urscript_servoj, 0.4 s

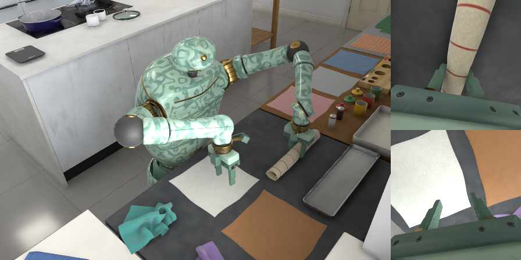R joints 150 41 -121 124 -96 85 -33, 475 -176 886, 9 -1 -100, 98 -17 9, 60. L joints 136 34 -127 104 -94 77 -52, 550 184 804, 0 0 -100, -100 -1 0, 40. Torso joints 141. Base. Camera 1032 -834 1734, -58 55 -60, 72 69 -6
servoj([2.6127, 0.7185, -2.1166, 2.1617, -1.6718, 1.4837, -0.5691]) # right
rq_move(116) # right
servoj([2.3747, 0.5962, -2.2133, 1.8163, -1.6377, 1.3496, -0.9117]) # left
rq_move(162) # left
set_torso([0.141])
set_base([0.000, 0.000, 0.0000])

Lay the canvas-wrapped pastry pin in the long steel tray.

servoj([2.6133, 0.7192, -2.1165, 2.1628, -1.6719, 1.4838, -0.5687]) # right
servoj([2.3910, 0.5977, -2.2075, 1.8145, -1.6284, 1.3682, -0.9251]) # left
rq_move(182) # left
